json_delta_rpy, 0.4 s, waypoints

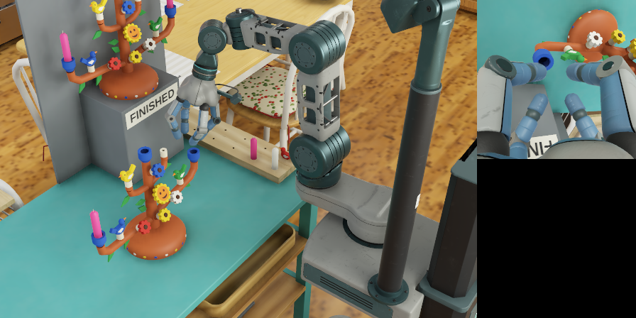R 543 120 1058, 8 31 -95, 48 82 31, 41, tips 0 -30 157, 30 0 157, 0 30 157, -30 0 157. Base. Camera -417 1143 2072, 49 -62 -62, -79 -61 -1

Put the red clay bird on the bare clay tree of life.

{"arm": {"position": {"x": -18.3, "y": -105.8, "z": 27.1}, "rotation": {"roll": -11.8, "pitch": -13.6, "yaw": 21.2}, "thumb": {"thumb_x": 0.0, "thumb_y": -0.6, "thumb_z": 0.0}, "index": {"index_x": 0.7, "index_y": 0.0, "index_z": 0.0}, "ring": {"ring_x": -0.6, "ring_y": 0.0, "ring_z": 0.0}}, "base": {"forward": 0.0, "left": 0.1, "turn_left": 0.0}}
